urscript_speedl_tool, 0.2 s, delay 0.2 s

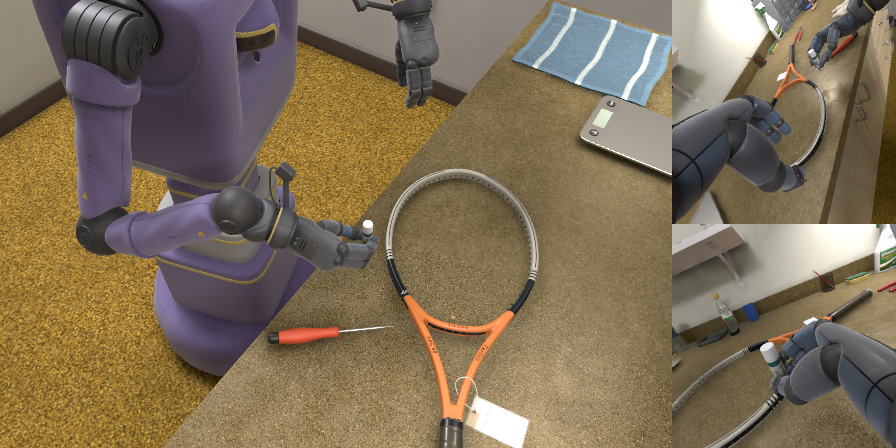R 45 688 512, 78 47 42, 49 -4 -87, 8, tips 16 29 105, 26 52 107, 7 52 107. L 127 602 775, 3 100 -4, -27 5 96, 44, tips 17 -10 105, 26 -70 106, 7 -70 106. Camera 777, 0 78 62, 100 0 0

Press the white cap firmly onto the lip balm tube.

speedl(in_tool([-0.086, 0.157, -0.139, -0.53, -0.05, 0.36]), a=5) # right
rq_move(255) # right
set_thumb([0.000, 0.000, 0.000]) # right
set_index([0.000, 0.000, 0.000]) # right
set_middle([0.000, 0.000, 0.000]) # right
speedl(in_tool([0.000, 0.000, 0.000, 0.00, 0.00, 0.00]), a=5) # left
rq_move(118) # left
set_thumb([0.000, 0.000, 0.000]) # left
set_index([0.000, 0.000, 0.000]) # left
set_middle([0.000, 0.000, 0.000]) # left
